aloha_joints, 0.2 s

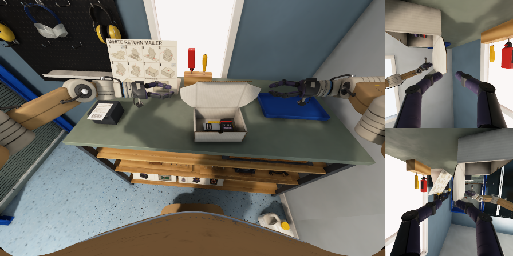R joints 80 36 -101 13 -19 91 -32, 572 -348 200, 32 92 -24, -94 33 0, 27, tips 0 -22 146, 0 21 147. L joints 69 38 -71 74 -27 28 -29, 566 98 199, 34 -91 -24, 94 35 0, 26, tips 0 21 146, 0 -21 147. Torso joints 520. Base. Head 0 52. Camera 97 -1 532, 62 0 -79, 0 -100 0
[1.200, 0.671, -1.242, 1.298, -0.471, 0.496, -0.513, 0.20, 0.000, 0.021, 0.146, 0.000, -0.021, 0.147, 1.401, 0.630, -1.758, 0.233, -0.333, 1.588, -0.564, 0.21, 0.000, -0.022, 0.146, 0.000, 0.021, 0.147, 0.520, 0.000, 0.000, 0.000, 0.000, 0.901]

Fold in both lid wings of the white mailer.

[1.204, 0.656, -1.243, 1.291, -0.470, 0.487, -0.513, 0.21, 0.000, 0.021, 0.146, 0.000, -0.021, 0.147, 1.417, 0.635, -1.747, 0.268, -0.452, 1.549, -0.662, 0.21, 0.000, -0.022, 0.146, 0.000, 0.021, 0.147, 0.520, 0.000, 0.000, 0.000, 0.000, 0.901]
